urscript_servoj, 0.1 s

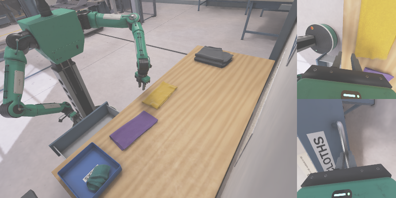R joints 35 40 -124 101 -41 -80 41, 336 -231 674, 83 1 -56, -56 -1 -83, 14. L joints 87 28 -116 74 106 -70 -54, 641 198 907, -20 -3 -98, 98 -9 -20, 30. Torso joints 748. Base. Camera 1349 -467 1646, -52 53 -67, 77 63 -10
servoj([0.6026, 0.7028, -2.1655, 1.7549, -0.7118, -1.4029, 0.7178]) # right
rq_move(223) # right
servoj([1.5189, 0.4917, -2.0262, 1.2836, 1.8438, -1.2252, -0.9501]) # left
rq_move(185) # left
set_torso([0.748])
set_base([0.000, 0.000, 0.0000])

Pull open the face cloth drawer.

servoj([0.5840, 0.7065, -2.1665, 1.7632, -0.7243, -1.4125, 0.7248]) # right
rq_move(255) # right
set_base([0.000, 0.000, 0.0001])
